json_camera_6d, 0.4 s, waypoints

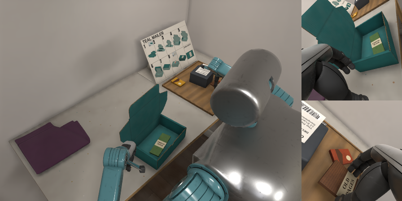R 418 -99 1469, 2 72 69, 77 -45 45, 52, tips 15 9 125, 21 75 125, 4 75 125. L -81 243 986, 1 68 73, -13 73 -67, 60, tips 15 -9 124, 21 -84 125, 4 -84 125. Base. Camera 1818, 0 -74 -67
{"right": {"position": [0.418, -0.099, 1.469], "rotation": [-0.632, -0.524, 0.570, 0.774, -0.448, 0.447], "gripper": 0.052, "thumb": [0.015, 0.009, 0.125], "index": [0.021, 0.075, 0.125], "middle": [0.004, 0.075, 0.125]}, "left": {"position": [-0.081, 0.243, 0.986], "rotation": [0.991, 0.088, -0.096, -0.130, 0.728, -0.673], "gripper": 0.060, "thumb": [0.015, -0.009, 0.124], "index": [0.021, -0.084, 0.125], "middle": [0.004, -0.084, 0.125]}, "base": [0.000, 0.000, 0.000]}

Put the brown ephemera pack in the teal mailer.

{"right": {"position": [0.398, -0.114, 1.427], "rotation": [-0.731, -0.459, 0.505, 0.682, -0.513, 0.521], "gripper": 0.037, "thumb": [0.018, 0.047, 0.116], "index": [0.020, 0.052, 0.119], "middle": [0.004, 0.063, 0.122]}, "left": {"position": [-0.081, 0.243, 0.986], "rotation": [0.991, 0.088, -0.096, -0.130, 0.728, -0.673], "gripper": 0.060, "thumb": [0.015, -0.009, 0.124], "index": [0.021, -0.084, 0.125], "middle": [0.004, -0.084, 0.125]}, "base": [0.000, 0.000, 0.000]}
